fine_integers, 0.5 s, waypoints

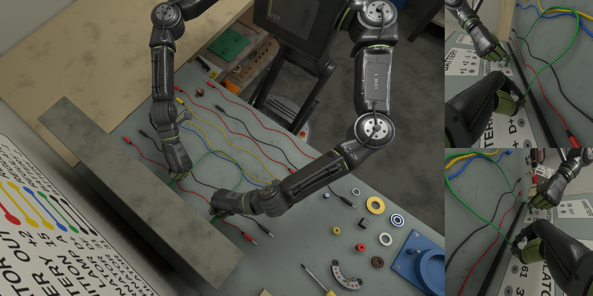R 677 5 81, 62 -1 -78, 2 100 1, 0, tips 20 38 123, 23 53 125, 7 46 63, -10 43 55, -22 42 51. L 677 188 79, 59 -1 -80, 0 100 -1, 0, tips 18 -39 123, 18 -53 124, 6 -45 62, -10 -42 56, -22 -41 51. Base. Camera 732 302 922, -26 -27 -93, -64 77 -5
67664,477,8148,298,24701,-33,0,2040,3779,12335,2253,5326,12473,667,4559,6298,-1019,4297,5548,-2199,4227,5056,67691,18775,7871,-3,25057,-179,0,1782,-3895,12292,1827,-5250,12357,636,-4504,6235,-981,-4245,5599,-2158,-4142,5103,0,0,0

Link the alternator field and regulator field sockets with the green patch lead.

65714,371,9335,386,24564,-67,912,1497,2890,12423,1508,6516,12541,570,4322,7332,-1013,4089,6268,-2102,3976,5634,66278,18786,8982,-166,24857,-119,848,1464,-2888,12460,1498,-6470,12530,637,-4333,7150,-974,-4067,6357,-2106,-3917,5854,138,14,-12
